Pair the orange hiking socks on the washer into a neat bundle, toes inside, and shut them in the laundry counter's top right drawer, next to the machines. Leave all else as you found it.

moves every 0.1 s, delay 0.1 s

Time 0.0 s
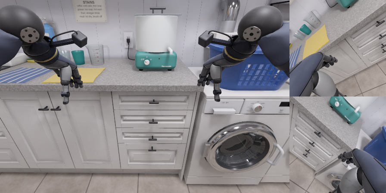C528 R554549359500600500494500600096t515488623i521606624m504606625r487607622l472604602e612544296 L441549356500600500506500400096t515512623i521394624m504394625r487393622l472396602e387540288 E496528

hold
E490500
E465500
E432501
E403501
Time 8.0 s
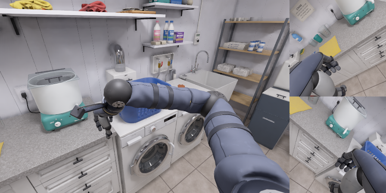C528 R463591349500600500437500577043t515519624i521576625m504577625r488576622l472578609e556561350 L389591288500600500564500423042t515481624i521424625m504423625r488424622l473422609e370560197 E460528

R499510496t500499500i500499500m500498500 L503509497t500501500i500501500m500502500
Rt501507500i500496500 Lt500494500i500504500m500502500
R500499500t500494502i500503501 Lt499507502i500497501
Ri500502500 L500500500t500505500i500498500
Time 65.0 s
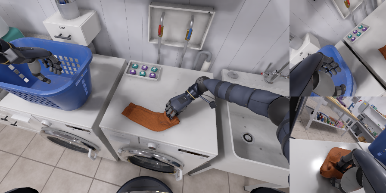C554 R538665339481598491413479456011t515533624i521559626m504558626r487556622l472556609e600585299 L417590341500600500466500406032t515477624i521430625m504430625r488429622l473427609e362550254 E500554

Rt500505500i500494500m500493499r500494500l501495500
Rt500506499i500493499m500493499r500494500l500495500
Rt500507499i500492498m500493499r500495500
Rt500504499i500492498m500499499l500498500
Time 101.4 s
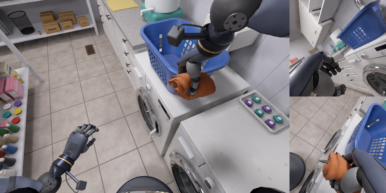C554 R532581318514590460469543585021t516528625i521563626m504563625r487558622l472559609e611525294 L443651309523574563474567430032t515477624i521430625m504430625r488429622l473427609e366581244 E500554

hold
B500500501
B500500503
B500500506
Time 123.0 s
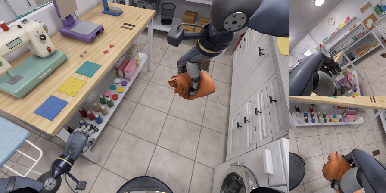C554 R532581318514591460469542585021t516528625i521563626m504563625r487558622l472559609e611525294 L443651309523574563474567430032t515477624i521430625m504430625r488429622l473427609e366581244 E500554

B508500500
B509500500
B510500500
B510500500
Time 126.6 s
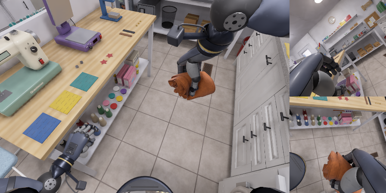C554 R532581318514591460469543585021t516528625i521563626m504563625r487558622l472559609e611525295 L443651309523574563474567430032t515477624i521430625m504430625r488429622l473427609e366581244 E500554

B516500500
B516500500
B516500500
B517500500
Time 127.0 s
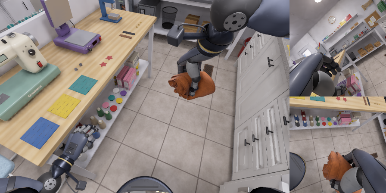C554 R532581318514591460469543585021t516528625i521563626m504563625r487558622l472559609e611525294 L443651309523574563474567430032t515477624i521430625m504430625r488429622l473427609e366581244 E500554

B518500500
B518500500
B517500500
B517500500
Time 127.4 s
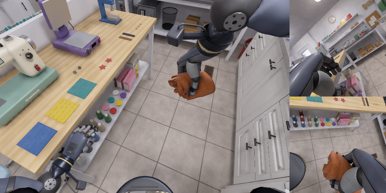C554 R532581318514590460469543585021t516528625i521563626m504563625r487558622l472559609e611525294 L443651309523574563474567430032t515477624i521430625m504430625r488429622l473427609e366581243 E500554

B518500501
B518500501
B518500500
B518500500
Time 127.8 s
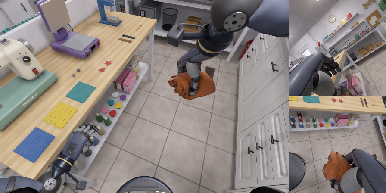C554 R532581318514591460469542585021t516528625i521563626m504563625r487558622l472559609e611525294 L443651309523574563474567430032t515477624i521430625m504430625r488429622l473427609e366581244 E500554

B518500500
B518500500
B518500500
B518500500
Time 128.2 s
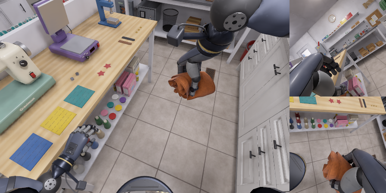C554 R532581318514590460469543585021t516528625i521563626m504563625r487558622l472559609e611525294 L443651309523574563474567430032t515477624i521430625m504430625r488429622l473427609e366581244 E500554

B517500500
B517500500
B517500501
B517500501
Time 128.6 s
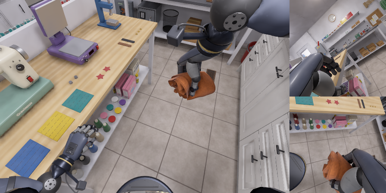C554 R532581318514590460469543585021t516528625i521563626m504563625r487558622l472559609e611525295 L443651309523574563474567430032t515477624i521430625m504430625r488429622l473427609e366581244 E500554

B516500500
B516500500
B515500500
B515500500
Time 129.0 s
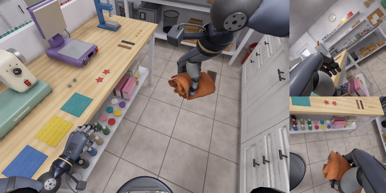C554 R532581318514590460469543585021t516528625i521563626m504563625r487558622l472559609e611525294 L443651309523574563474567430032t515477624i521430625m504430625r488429622l473427609e366581244 E500554

B514500500
B514500500
B513500500
B513500500
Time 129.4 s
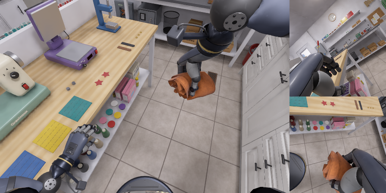C554 R532581318514590460469543585021t516528625i521563626m504563625r487558622l472559609e611525294 L443651309523574563474567430032t515477624i521430625m504430625r488429622l473427609e366581244 E500554

B512500500
B511500500
B510500500
B510500500
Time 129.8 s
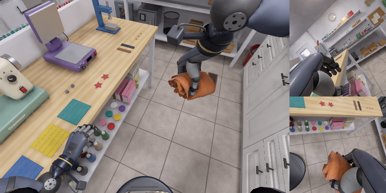C554 R532581318514590460469543585021t516528625i521563626m504563625r487558622l472559609e611525294 L443651309523574563474567430032t515477624i521430625m504430625r488429622l473427609e366581244 E500554

B509500500
B508500501
B508500501
B507500500
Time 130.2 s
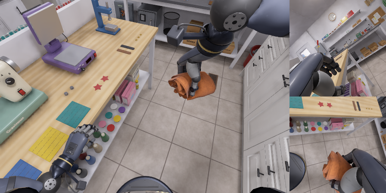C554 R532581318514590460469543585021t516528625i521563626m504563625r487558622l472559609e611525294 L443651309523574563474567430032t515477624i521430625m504430625r488429622l473427609e366581243 E500554

B506500500
B505500500
B504500500
B503500500
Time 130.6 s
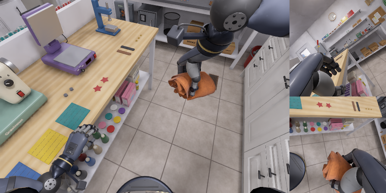C554 R532581318514590460469543585021t516528625i521563626m504563625r487558622l472559609e611525294 L443651309523574563474567430032t515477624i521430625m504430625r488429622l473427609e366581244 E500554

B503500500
hold
hold
B500500499
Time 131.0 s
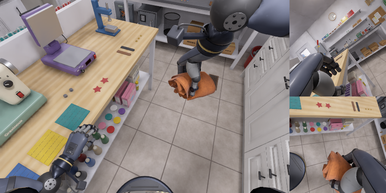C554 R532581318514590460469543585021t516528625i521563626m504563625r487558622l472559609e611525293 L443651309523574563474567430032t515477624i521430625m504430625r488429622l473427609e366581243 E500554

B501500497
B502500495
B503500493
B503500490
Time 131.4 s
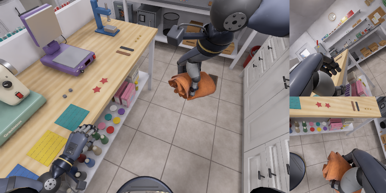C554 R532581318514591460469542585021t516528625i521563626m504563625r487558622l472559609e611525294 L443651309523574563474567430032t515477624i521430625m504430625r488429622l473427609e366581244 E500554

B503500488
B504500487
B505500486
B505500484
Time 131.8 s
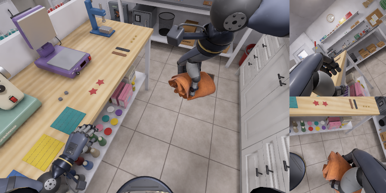C554 R532581318514591460469542585021t516528625i521563626m504563625r487558622l472559609e612525294 L443651309523574563474567430032t515477624i521430625m504430625r488429622l473427609e366581245 E500554

B505500483
B506500482
B506500482
B506500483
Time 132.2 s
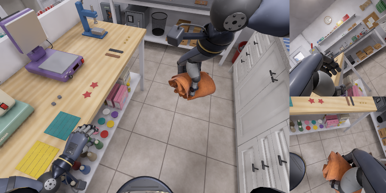C554 R532581318514591460469543585021t516528625i521563626m504563625r487558622l472559609e612525293 L443651309523574563474567430032t515477624i521430625m504430625r488429622l473427609e366581245 E500554

B505500484
B505500484
B505500485
B505500486
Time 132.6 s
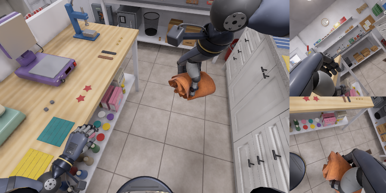C554 R532581318514591460469543585021t516528625i521563626m504563625r487558622l472559609e612525293 L443651309523574563474567430032t515477624i521430625m504430625r488429622l473427609e366581244 E500554

B504500488
B503500490
B502500492
B502500494
